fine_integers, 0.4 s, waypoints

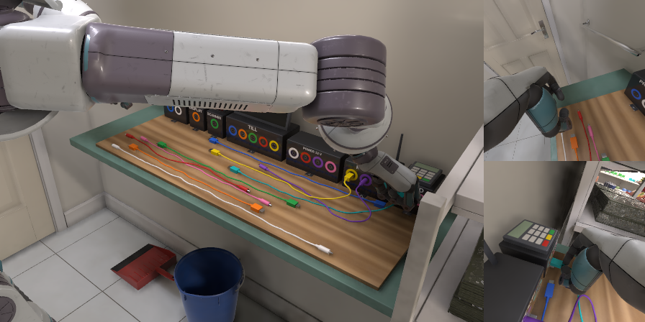R 745 -556 54, 29 -4 -96, -6 -100 3, 0, tips 24 46 134, 27 68 136, 9 54 93. L 558 330 149, 28 4 -96, 9 -100 -2, 11, tips 24 -36 133, 26 -81 135, 8 -54 93. Base. Camera -223 -839 730, 66 55 -51, 64 -77 0
74521,-55622,5435,30700,-807,4561,0,2377,4583,13418,2741,6804,13637,877,5401,9302,55804,33043,14918,-30778,-1340,-4405,1127,2412,-3586,13331,2636,-8062,13523,841,-5445,9273,0,0,0

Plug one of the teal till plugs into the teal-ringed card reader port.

76226,-55570,5488,30746,-801,4470,22,2766,6720,12100,3238,4662,12191,882,5411,8687,55856,33016,14876,-30791,-1356,-4398,1104,2431,-3640,13252,2635,-8073,13529,836,-5468,9292,-23,-1,-10
